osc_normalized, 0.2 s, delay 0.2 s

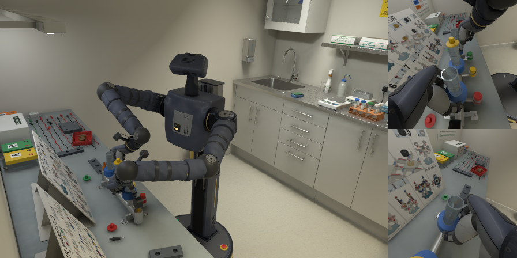R 500 -83 105, 40 -7 -91, -16 -99 0, 34, tips 15 14 124, 16 80 125, 7 45 63, -10 43 56, -22 42 51. L 569 109 105, -41 -3 -91, -8 100 0, 34, tips 15 -13 124, 15 -80 126, 6 -45 63, -10 -42 56, -22 -42 51. Base. Camera 1217 929 793, -73 -57 -38, -63 78 4

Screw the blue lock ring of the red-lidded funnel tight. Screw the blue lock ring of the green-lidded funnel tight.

[0.002, -0.012, 0.000, 0.000, 0.003, 0.534, 0.10, 0.002, -0.031, 0.000, -0.001, 0.027, -0.001, 0.000, 0.000, 0.012, 0.001, -0.007, 0.007, 0.000, 0.000, 0.000, -0.006, 0.017, -0.001, -0.003, 0.003, 0.546, 0.10, 0.002, 0.033, 0.000, 0.001, -0.034, 0.000, 0.000, 0.001, 0.015, 0.000, 0.000, 0.000, 0.000, 0.000, 0.000, 0.000, 0.000, 0.000]
